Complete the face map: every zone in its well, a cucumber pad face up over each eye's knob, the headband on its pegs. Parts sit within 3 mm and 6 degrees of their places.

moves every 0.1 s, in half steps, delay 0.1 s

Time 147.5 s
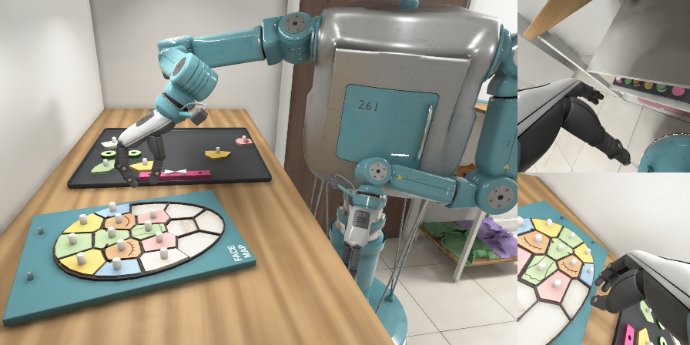C525 R446581403500600500403500474018t515530625i524563626m506563625e451528481 L563636414504599514531486594096t515512623i521394624m504394625e642590426

R443498599500478500500e528376601
R445500600500478500500
R443498599498480499500
R443500599501480498500
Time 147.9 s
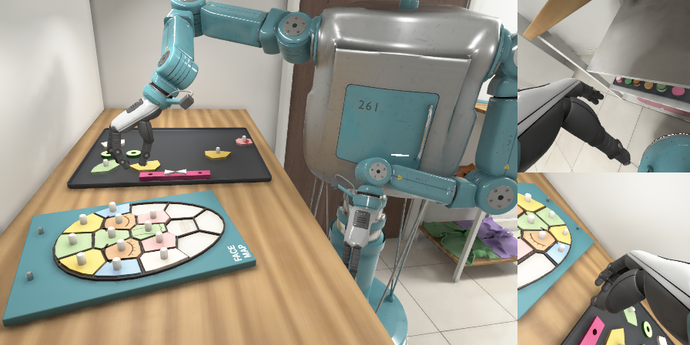C525 R434580424499600500409499459018t515530625i524563626m506563625e456503502 L563636414504599514531486594096t515512623i521394624m504394625e642590426

R443500599501480498500
R444500597500478500500
R444500597498478499500
R446500598498480499500
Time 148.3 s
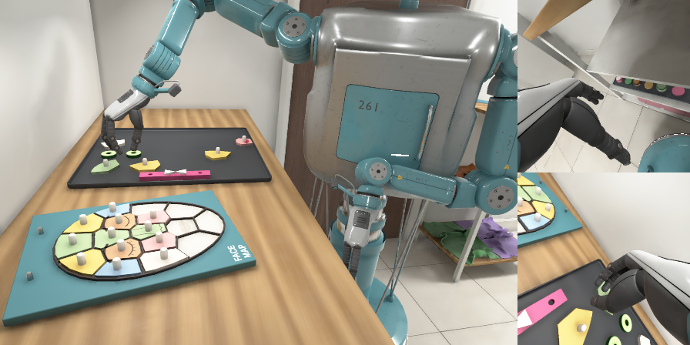C525 R423580445500600500416500446018t515530625i524563626m506563625e465487511 L563636414504599514531486594096t515512623i521394624m504394625e642590426

R444500597500480500500
R445500596500478500500
R444500595500478500500
R445500596500480500500
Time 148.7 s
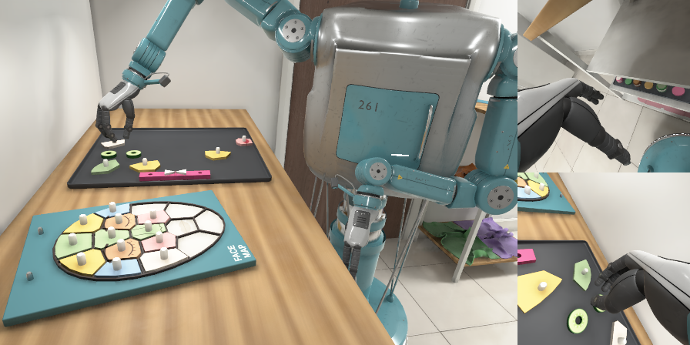C525 R412580463500600500423500436018t515530625i524563626m506563625e468478506 L563636414504599514531486594096t515512623i521394624m504394625e642590426

R450504592500480500500
R457508582500482500500
R467516559500486500500
R478518538500492500500
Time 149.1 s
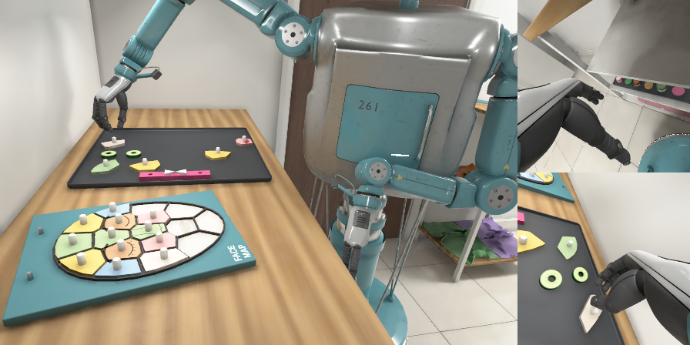C525 R400581485500600500435500424018t515530625i524563626m506563625e463482502 L563636414504599514531486594096t515512623i521394624m504394625e642590426

R489514517
R497504505
R500500500
hold
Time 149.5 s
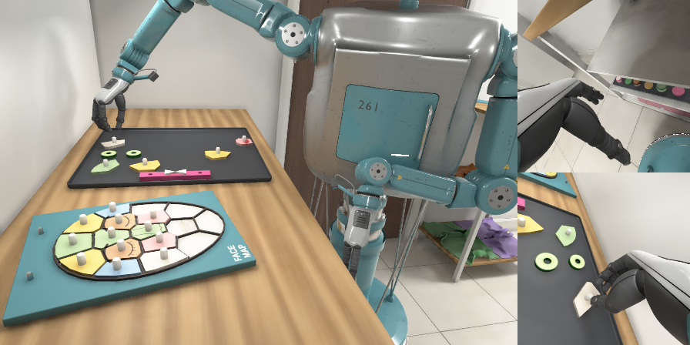C525 R398583490500600500438500422018t515530625i524563626m506563625e461487503 L563636414504599514531486594096t515512623i521394624m504394625e642590426

hold
R500516500
R501530498
R501538498
R500536500t500505500i500495500m500497500
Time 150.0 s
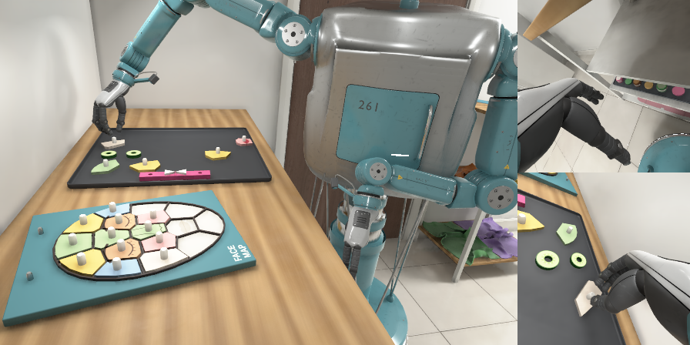C525 R398587490500600500438500422018t515530625i524563626m506563625e460489503 L563636414504599514531486594096t515512623i521394624m504394625e642590426

R500528500t500507500i500493500m500495500
R500518500t500507500i499492500m500495500
R500510500t500507499i499492499m500495499
Rt500506499i500493499m500495499
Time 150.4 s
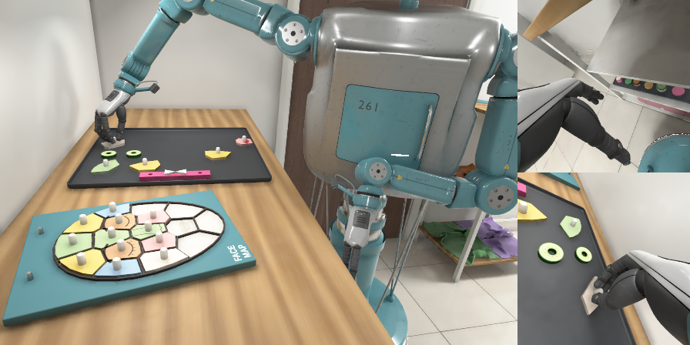C525 R398592490500600500438500422008t515536625i524557626m506559626e459493503 L563636414504599514531486594096t515512623i521394624m504394625e642590426

Rt500502499i500497499m500499500
Rt501506498i499496498m500498499
R500502500t501509497i498496498m500497498
hold
Rt501508498
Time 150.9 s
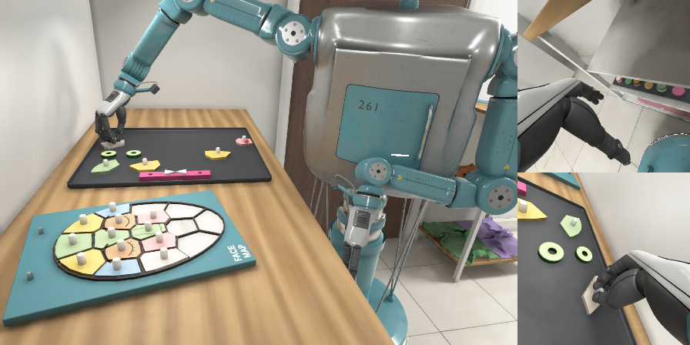C525 R398593490500600500438500422003t515537625i524554626m506557625e459494503 L563636414504599514531486594096t515512623i521394624m504394625e642590426

R500492500
R500478500
R506460487
R518446469500502500500
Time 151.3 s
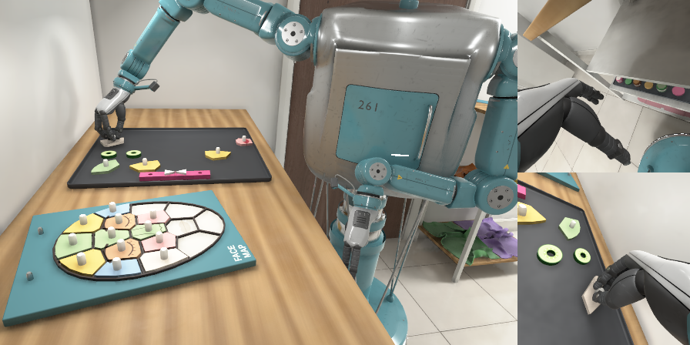C525 R398590490500600500438500422003t515537625i524555626m506557625e459492503 L563636414504599514531486594096t515512623i521394624m504394625e642590426

R530448446500506500500
R543464426500510500500
R552484412498510499500
R555494407498510499500
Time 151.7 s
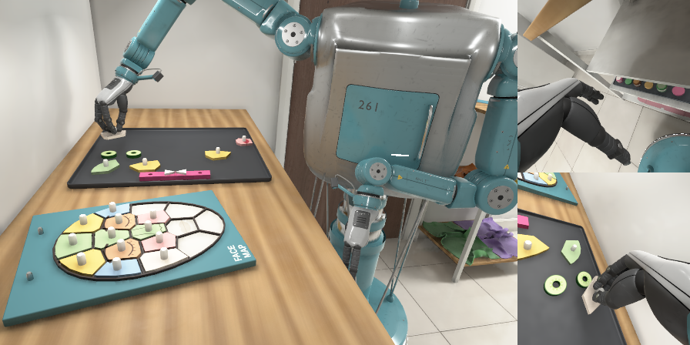C525 R405581477500600500434500425003t515537625i524555626m506557625e464480502 L563636414504599514531486594096t515512623i521394624m504394625e642590426

R555498407498510499500
R553498406498510499500
R553500406500510500500
R555502407500510500500e493546536
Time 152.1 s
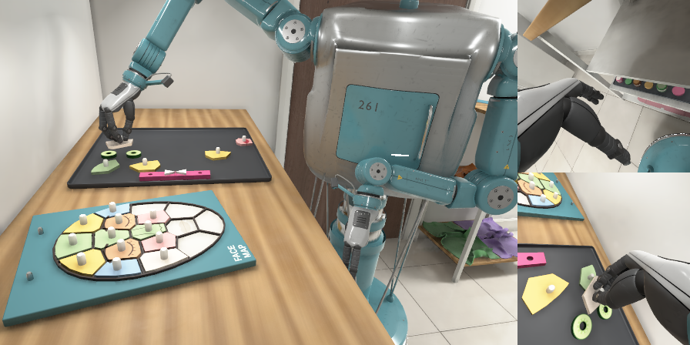C525 R416580458500600500429500430003t515537625i524555626m506557625e467478506 L563636414504599514531486594096t515512623i521394624m504394625e642590426

R555500407500512500500e484550518
R552498408500512500500
R552500408500510500500
R552500408500510500500
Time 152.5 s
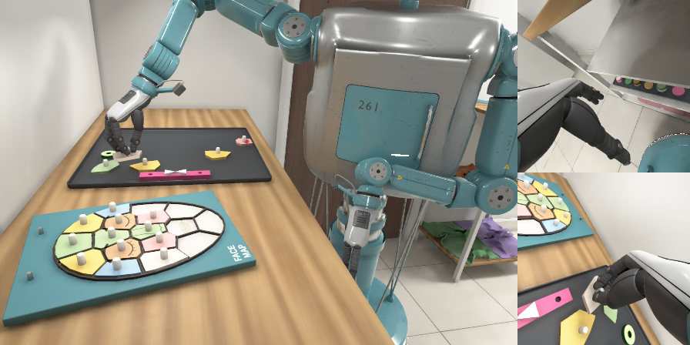C525 R428580438500600500423500436003t515537625i524555626m506557625e464488511 L563636414504599514531486594096t515512623i521394624m504394625e642590426

R552500408500512500500
R553500406500512500500
R553500406499510502500
R552502408499510502500
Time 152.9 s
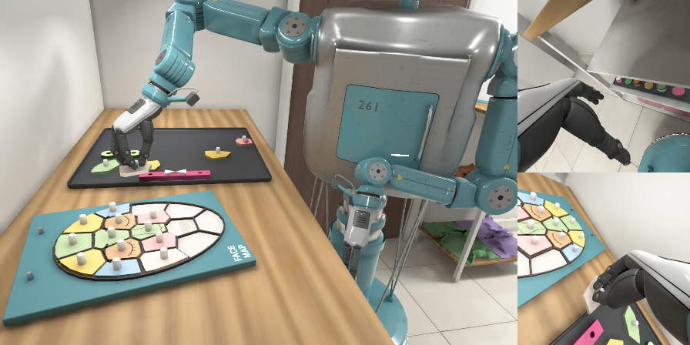C525 R439580418500600500418500442003t515537625i524555626m506557625e456502502 L563636414504599514531486594096t515512623i521394624m504394625e642590426

R552506412500510500500
R548514419500510500500
R536522437500508500500
R523528460
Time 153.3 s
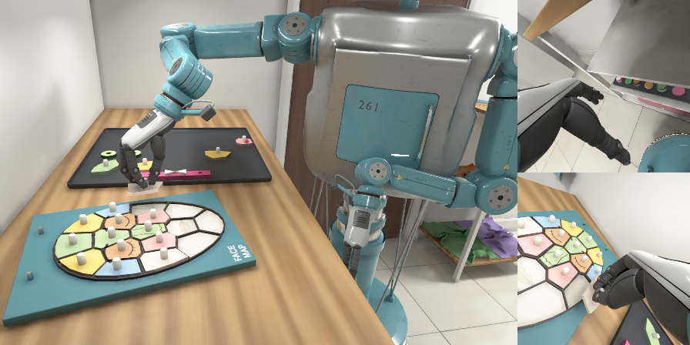C525 R449582400500600499415500448003t515537625i524555626m506557625e451523486 L563636414504599514531486594096t515512623i521394624m504394625e642590426

R512524482500502500500
R503514495
R500504500
hold
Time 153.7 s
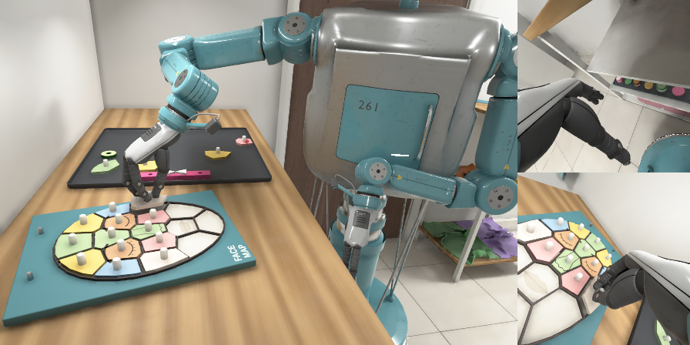C525 R451586397500600500414500450003t515537625i524555626m506557625e451531480 L563636414504599514531486594096t515512623i521394624m504394625e642590426

hold
R500502500
R500508500
R500512500
R500512500
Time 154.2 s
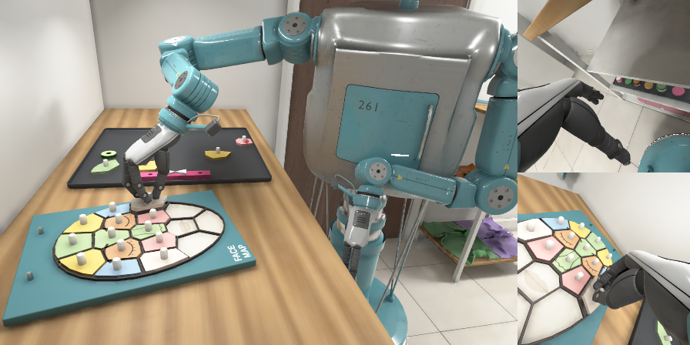C525 R451587397500600500414500449003t515537625i524555626m506557625e451531480 L563636414504599514531486594096t515512623i521394624m504394625e642590426

R500510500
R500510500
R500510500
hold
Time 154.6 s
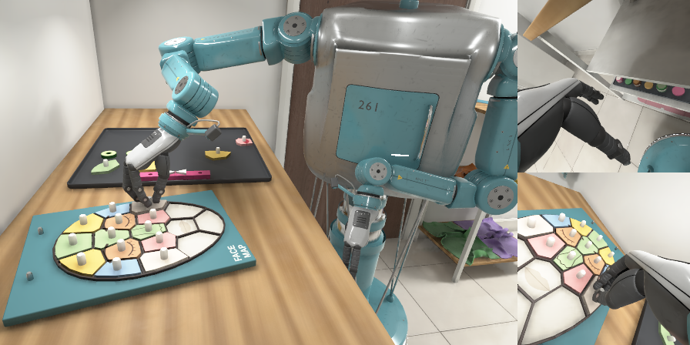C525 R451589397500600499414500449003t515537625i524555626m506557625e451532480 L563636414504599514531486594096t515512623i521394624m504394625e642590426

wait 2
R500500500t501504499i500498499m500498499
R500498500t500499500i500499500m500499500
Ri500501500m500501500
Rt500498500i499502500m500502500
R500498500t500498500i499503500m500503500
R500494500t500497500i500503500m500503500
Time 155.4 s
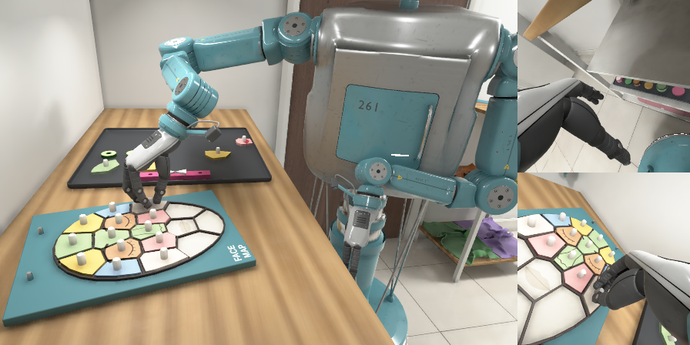C525 R451590397500600500414500449006t515536625i524556626m506558625e451532480 L563636414504599514531486594096t515512623i521394624m504394625e642590426

R500474500t500495500i500507500m500506500
R498456506502502501500m500504500
R489454536502514501500i500504500m500502500
R474468569500528500500
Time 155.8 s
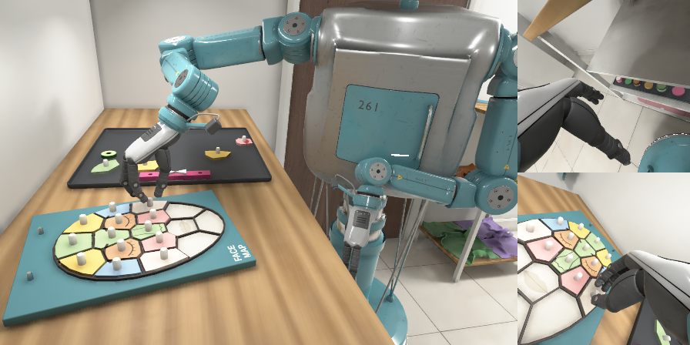C525 R451586397500600500414500450015t515532625i524561626m506563625e451530480 L563636414504599514531486594096t515512623i521394624m504394625e642590426

R465484594500538500500
R462492604500540500500
R462498607500542500500
R462500607501542498500e520424558
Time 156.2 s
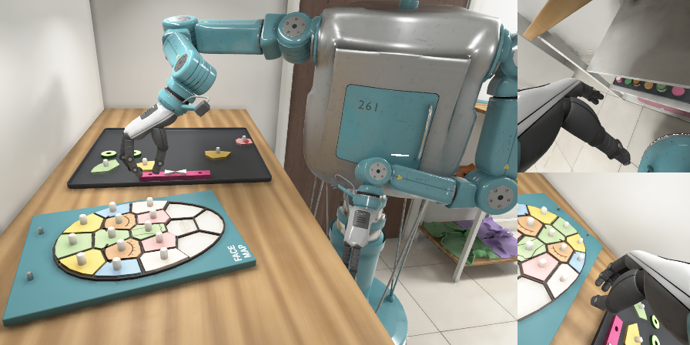C525 R445580415500600500404499472018t515530625i524563626m506564625e451517492 L563636414504599514531486594096t515512623i521394624m504394625e642590426

R461500608501542498500e526430552
R461500605500542500500e528432544
R466504602502540501500e527440536
R469508589502536501500e524456530
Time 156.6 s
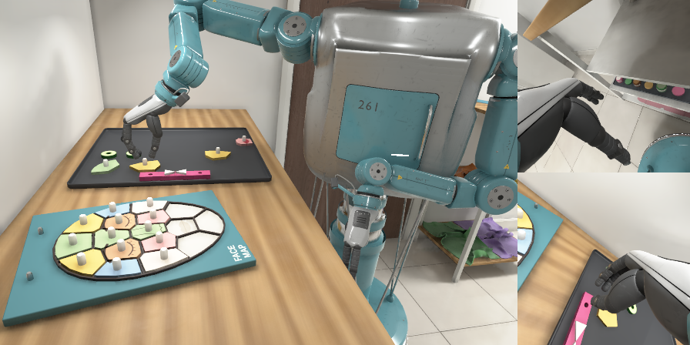C525 R438580434500600499400500498018t515530625i524563626m506564625e456501503 L563636414504599514531486594096t515512623i521394624m504394625e642590426

R476514568501526498500
R485518542501516498500
R491512521502508501500
hold
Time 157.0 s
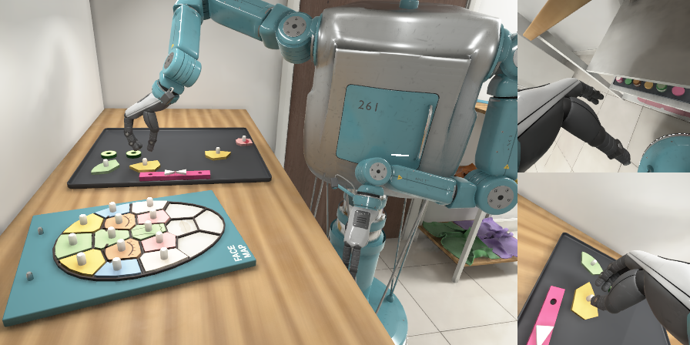C525 R432583452500600500402500522018t515530625i524563626m506564625e460494507 L563636414504599514531486594096t515512623i521394624m504394625e642590426

hold
hold
hold
R501516498
R503530499
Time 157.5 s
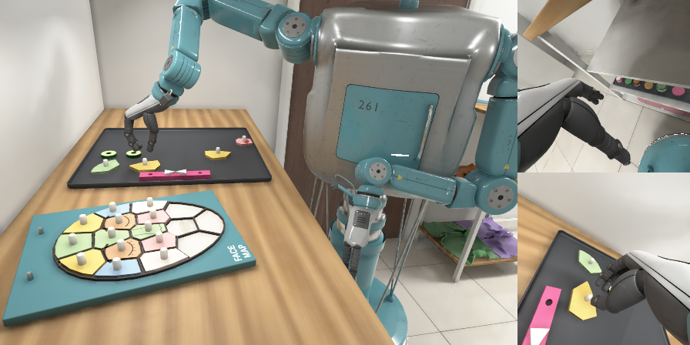C525 R431583453499600500403499523018t515530625i524563626m506564625e460494507 L563636414504599514531486594096t515512623i521394624m504394625e642590426

R500538500498500499500
R500536500t500505499i500496499m500497500
R500530500t500507499i500493499m500495500
R500520500i500494500m500495500
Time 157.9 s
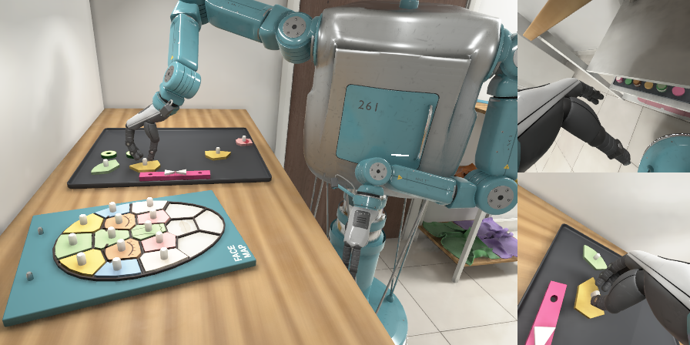C525 R431589452500600500403500523018t515530625i524563626m506564625e458498505 L563636414504599514531486594096t515512623i521394624m504394625e642590426

Rt500504500i500496500m500495500
R500502500t500503500i500495500m500495500
Rt500498500i500494500m501500500
Rt500501499i500499499m500499499
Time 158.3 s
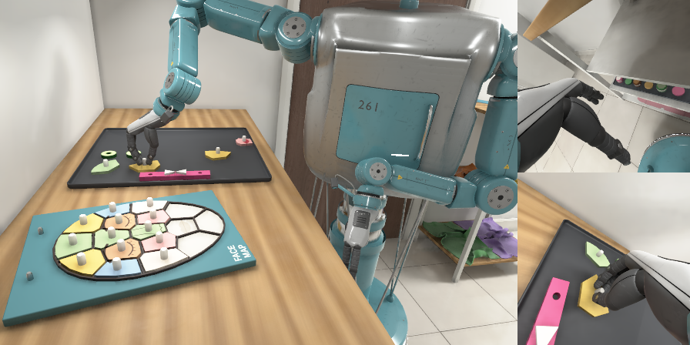C525 R431593453500600500403500523006t515536624i524556626m506558626e457499504 L563636414504599514531486594096t515512623i521394624m504394625e642590426

Rt501506498i499499499m500497498
hold
Rt501505499i499500500m500498499
R500490500
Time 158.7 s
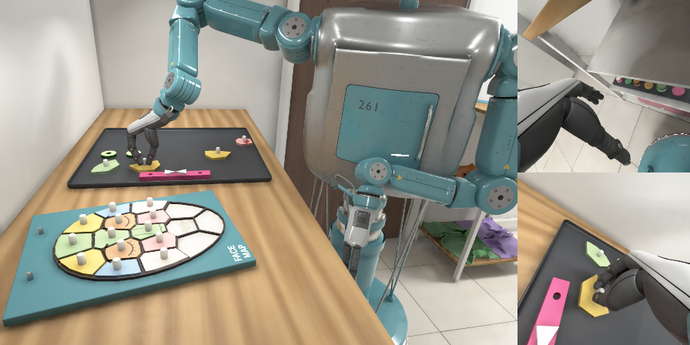C525 R432593452500600500403500523005t515537624i524555625m507558625e457499504 L563636414504599514531486594096t515512623i521394624m504394625e642590426

R500474500t500503499i500499499
R502460489500490500500
R503452473500474500500
R504456457500458500500
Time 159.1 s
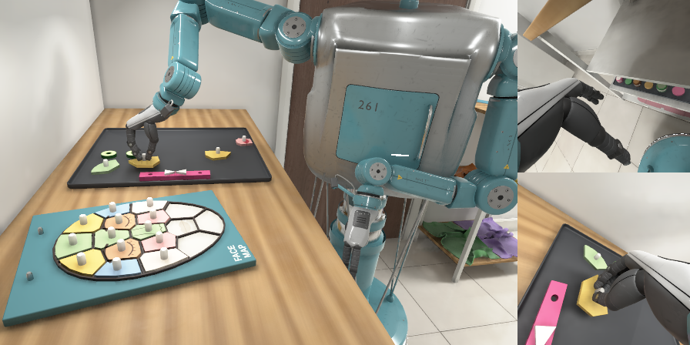C525 R432588452500600500402500521005t515537624i524556625m507558625e459497506 L563636414504599514531486594096t515512623i521394624m504394625e642590426

R504468446500448500500
R506480439500442500500
R508490439500440500500
R510494440500438500500
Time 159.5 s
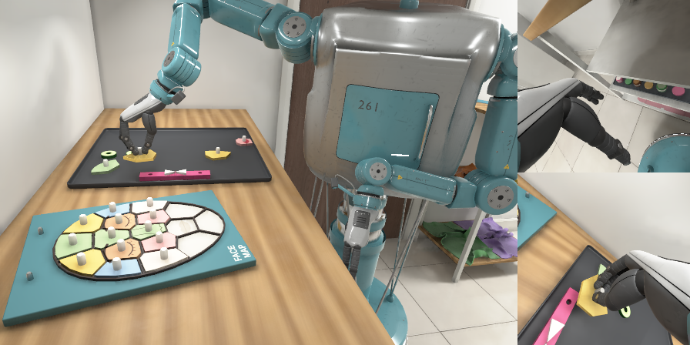C525 R433581441500600500401500486005t515537624i524556625m507558625e460493507 L563636414504599514531486594096t515512623i521394624m504394625e642590426

R512498441500438500500
R514500442500440500500
R515500443500440500500t500504499m500497499
R517500444500440500500
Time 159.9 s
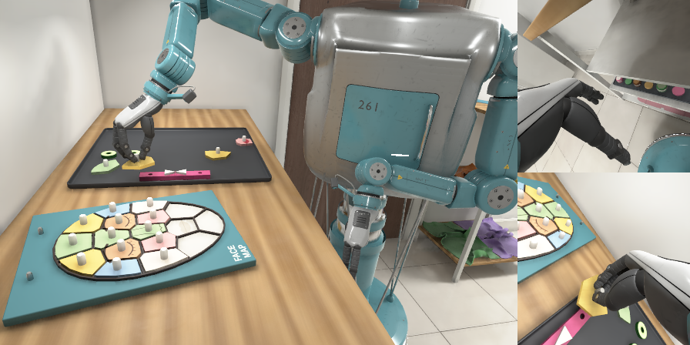C525 R435581429500600501417500445005t515537624i524556625m507558625e459494505 L563636414504599514531486594096t515512623i521394624m504394625e642590426

R519500445498440499500
R519500445498440499500t499505499i499498500
R520498446499438502500
R522498448499438502500e485524476
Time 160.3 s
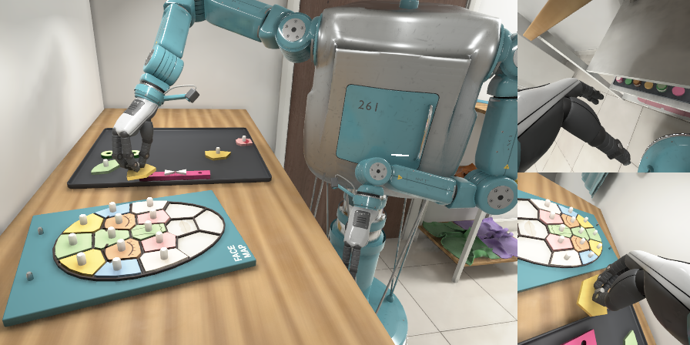C525 R438581419501600501443501418005t516537624i524556625m507558625e457496501 L563636414504599514531486594096t515512623i521394624m504394625e642590426

R524500449500438500500
R525500450500440500500t500505498
R529502452500438500500
R531500451500438500500
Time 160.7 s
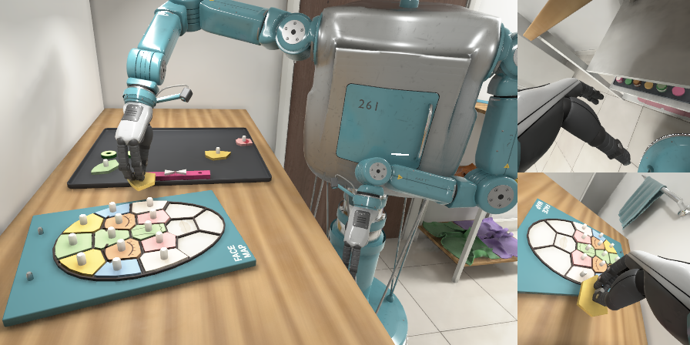C525 R444581406500600501489501401005t515537624i524556626m507558625e453504496 L563636414504599514531486594096t515512623i521394624m504394625e642590426

R533500452498438499500
R532500454499438502500
R534500455499438502500
R536500454499438502500
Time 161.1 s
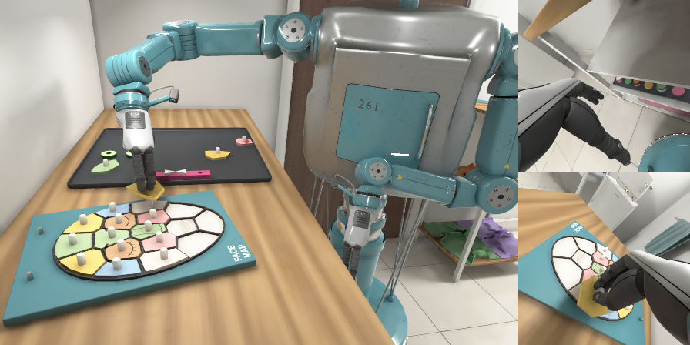C525 R450581396501600500533500406005t515537624i524556626m507558625e451524488 L563636414504599514531486594096t515512623i521394624m504394625e642590426

R538500456500440500500
R540500457502440501500
R541500458502440501500
R543500459500438500500
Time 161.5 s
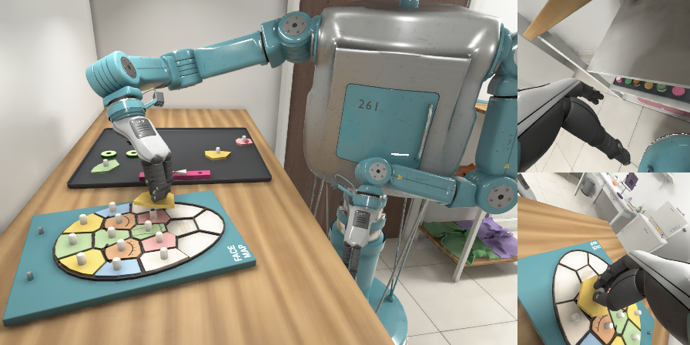C525 R458580387501600500570499429005t515537624i524556626m507558625e453539470 L563636414504599514531486594096t515512623i521394624m504394625e642590426

R545500460500440500500
R545502463499440502500
R545504463499440502500
R548508462500440500500
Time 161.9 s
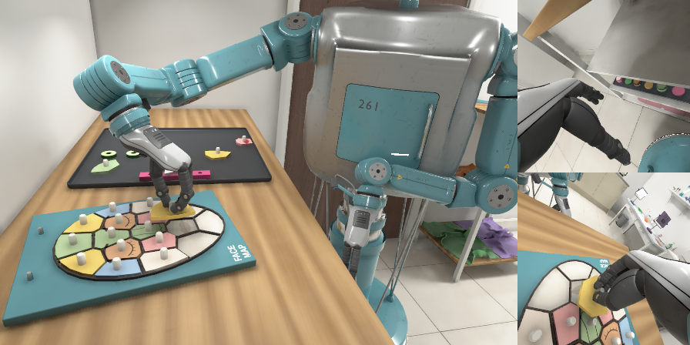C525 R467581378501600500594499466005t515537624i524556626m507558625e459543451 L563636414504599514531486594096t515512623i521394624m504394625e642590426

R550514463502442501500
R543520470501452503500
R529526481499466502500
R515522491500480500500
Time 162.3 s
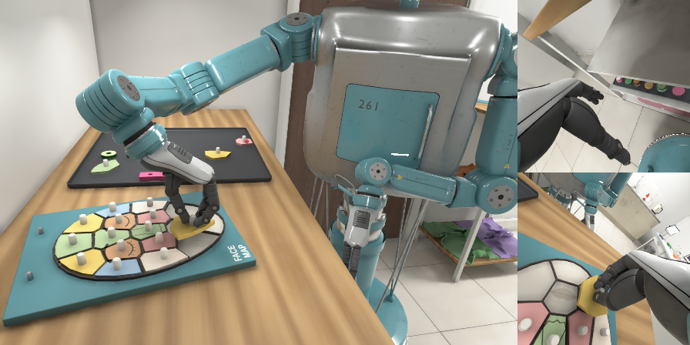C525 R477583371500600500600500506005t515537624i524556626m507558625e467542433 L563636414504599514531486594096t515512623i521394624m504394625e642590426

R507512497
hold
R500500500
hold
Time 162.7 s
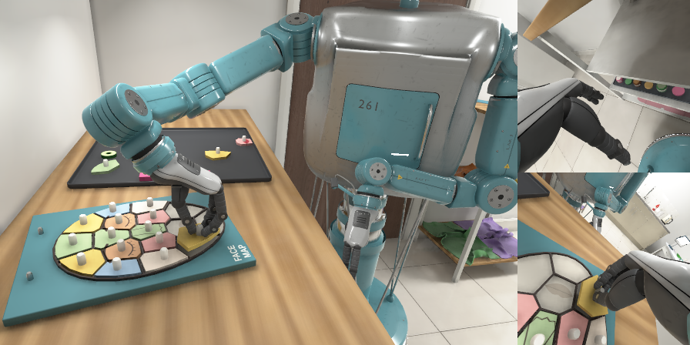C525 R479586370500600500599500515005t515537624i524556626m507558625e470542430 L563636414504599514531486594096t515512623i521394624m504394625e642590426

R500500500500498500500
R500504500500494500500
R500508500500488500500
R501512498500488500500
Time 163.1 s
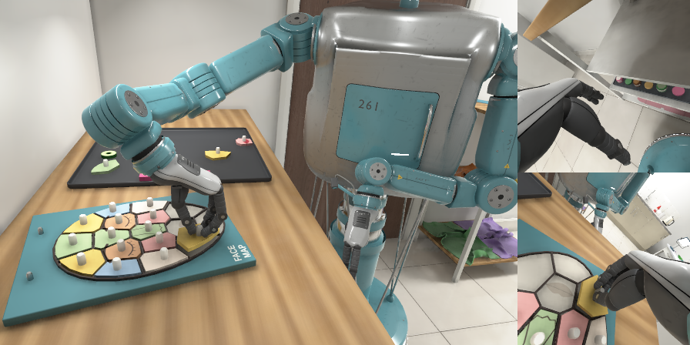C525 R479587370500600500599500516005t515537624i524556626m507558625e470542430 L563636414504599514531486594096t515512623i521394624m504394625e642590426

R500512500500492500500
R500512500
R500510500
R500508500
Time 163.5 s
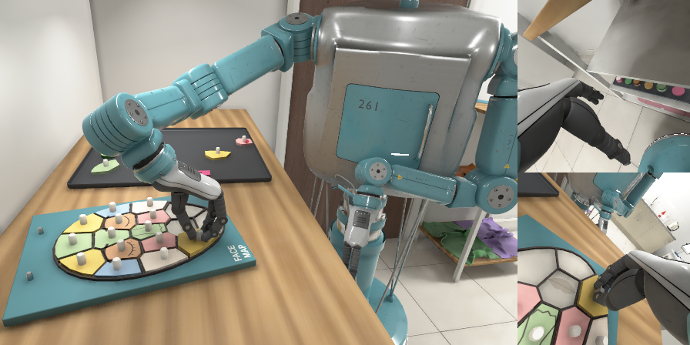C525 R479589370500600500597500522004t515537624i524556626m507558625e472542428 L563636414504599514531486594096t515512623i521394624m504394625e642590426

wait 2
R500500500t500503499i500498499
Rt500501500i500499500m500499500
R500498500t500499500i500501500m500501500
Rt500499500i500502500m500502500
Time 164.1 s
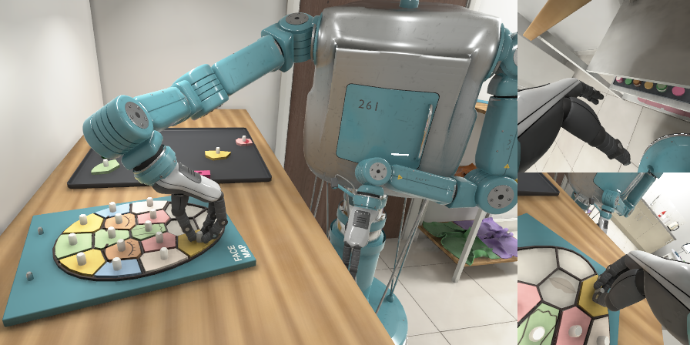C525 R479590370500600500597500522005t515536624i524556626m507558625e472542428 L563636414504599514531486594096t515512623i521394624m504394625e642590426

Rt500498500i500503500m500502500
R500494500t500498500i500503500m500503500
R500476500t500496500i500504500m500504500
R500456507t500497500i500505500e481484511
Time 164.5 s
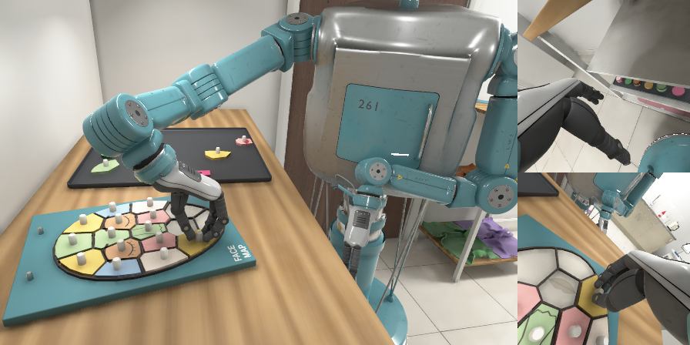C525 R479589370500600500597500522011t515534624i524559625m507561625e472542428 L563636414504599514531486594096t515512623i521394624m504394625e642590426

R504454538500506500500e454488553
R506466575500514500500t500499500e436502596
R509484604500520500500t500499500e435510623
R511494612501520498500
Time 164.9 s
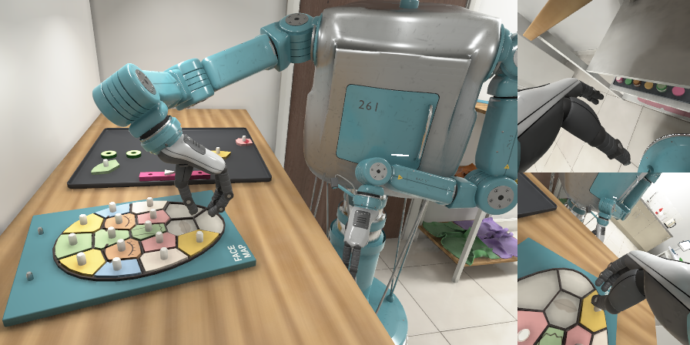C525 R480581380499600500599501516017t515532624i524563625m507563625e464540438 L563636414504599514531486594096t515512623i521394624m504394625e642590426

R511498612499520497500
R511500612499520497500
R513500613501522498500
R513500613501522498500
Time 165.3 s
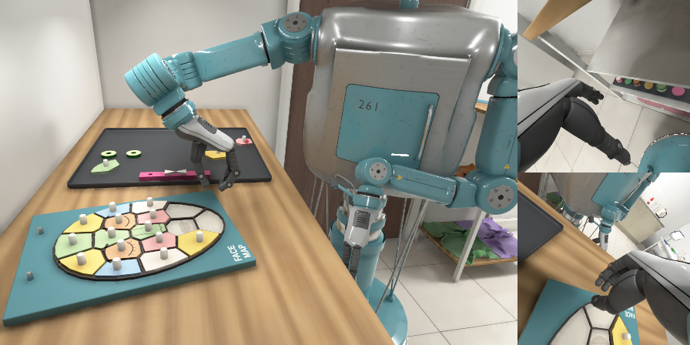C525 R483580403499600499600501502017t515531624i524563626m507563625e454539465 L563636414504599514531486594096t515512623i521394624m504394625e642590426

R511500612501520498500
R511500612501520498500
R511500612501520498500e520338591
R511500612501520498500e537344579
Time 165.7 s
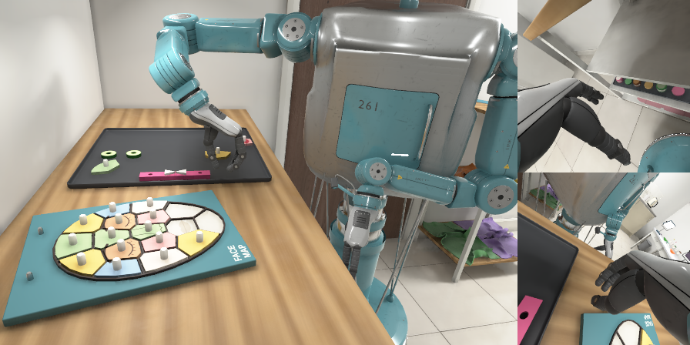C525 R485580426500600500599500487017t515531624i524563626m507563625e451518491 L563636414504599514531486594096t515512623i521394624m504394625e642590426

R508500612500522500500
R508500612500522500500
R510500611501520498500
R511500612501520498500
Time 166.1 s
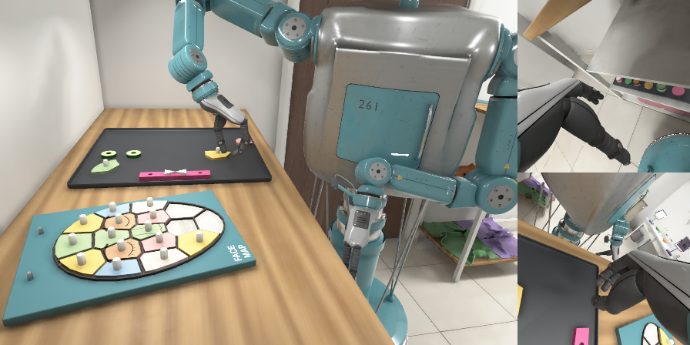C525 R487580447499600500596501473017t515531624i524563626m507563625e461489506 L563636414504599514531486594096t515512623i521394624m504394625e642590426

R511500612501520498500
R511500612500520500500
R511500612502520501500
R511500612503520499500e584468547
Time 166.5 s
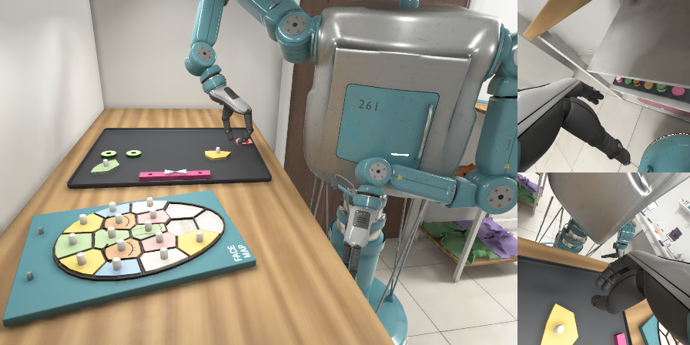C525 R490580473500600499590500457017t515531624i524563626m507563625e478477520 L563636414504599514531486594096t515512623i521394624m504394625e642590426

R514500611501518498500e570466524
R512502610501518498500e535450479
R511504605503518499500e504452457
R506508594504516500500e493474470
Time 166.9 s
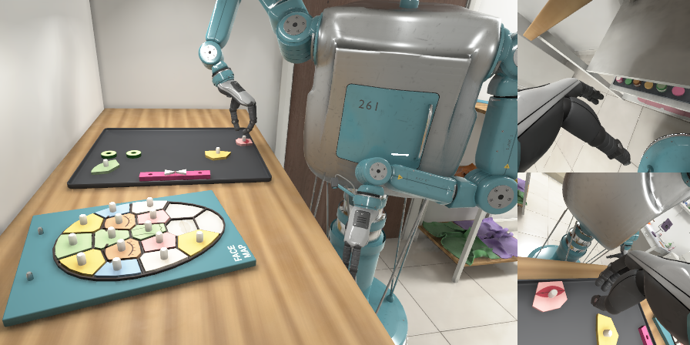C525 R493580496500600499583499444017t515531624i524563626m507563625e492469525 L563636414504599514531486594096t515512623i521394624m504394625e642590426

R505514570502512501500
R504518545500508500500
R503512521
R500504507
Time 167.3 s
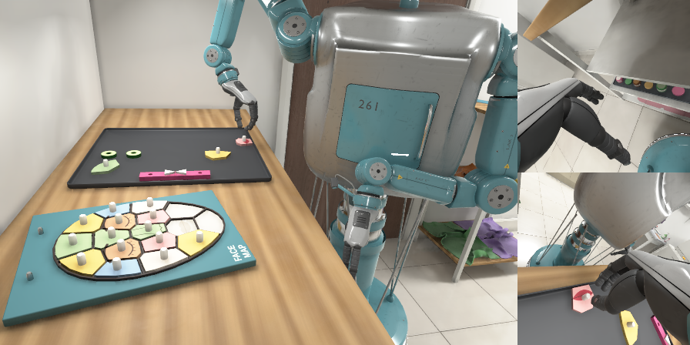C525 R494583509500600499578500438017t515531624i524563626m507563625e493468524 L563636414504599514531486594096t515512623i521394624m504394625e642590426

R500500500
hold
hold
R500516500
R501532498e491530521
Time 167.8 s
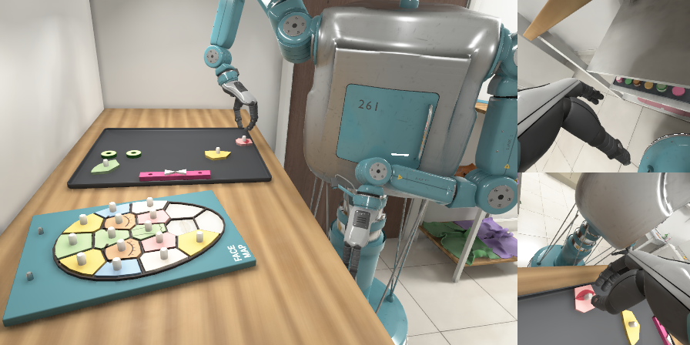C525 R494583509500600500578500438017t515531624i524563626m507563625e493468524 L563636414504599514531486594096t515512623i521394624m504394625e642590426

R500538500e496540528
R500536500t500501501i500497500m500497500e499538528
R502528501t500504501i500495500m500494500e500530522
R500520500t500504500i500494500e500522514
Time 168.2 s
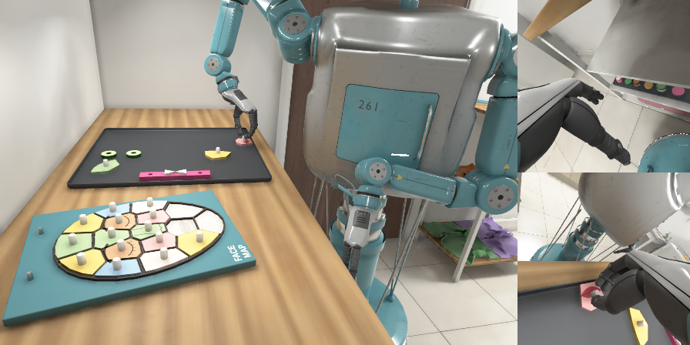C525 R494590509500600500578500438017t515531624i524563626m507563626e491475529 L563636414504599514531486594096t515512623i521394624m504394625e642590426

R500510500t500506500i500494500m500494500e500510507
Rt500506500i500494500m500494500e501504503
Ri500494500m500499500
Rt500504499m499498499
